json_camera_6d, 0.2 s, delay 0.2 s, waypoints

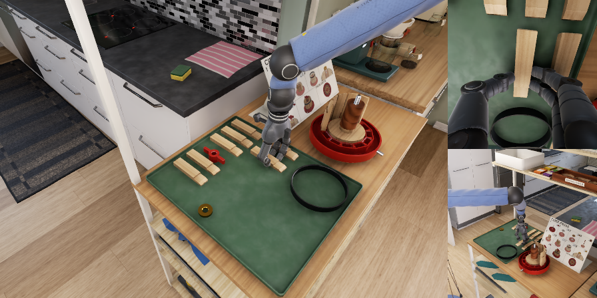R 166 32 987, 1 72 70, 69 -51 52, 27, tips 0 -25 176, 15 25 178, -15 24 178. Base. Camera 736, -1 -72 -69
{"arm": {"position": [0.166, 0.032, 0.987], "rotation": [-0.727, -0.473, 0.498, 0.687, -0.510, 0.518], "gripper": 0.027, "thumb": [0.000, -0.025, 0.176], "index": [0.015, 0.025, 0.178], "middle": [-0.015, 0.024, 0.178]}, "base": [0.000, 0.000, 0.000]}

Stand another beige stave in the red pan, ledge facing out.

{"arm": {"position": [0.166, 0.017, 0.973], "rotation": [-0.726, -0.467, 0.504, 0.687, -0.511, 0.516], "gripper": 0.012, "thumb": [0.000, -0.008, 0.170], "index": [0.015, 0.011, 0.174], "middle": [-0.015, 0.011, 0.174]}, "base": [0.000, 0.000, -0.001]}
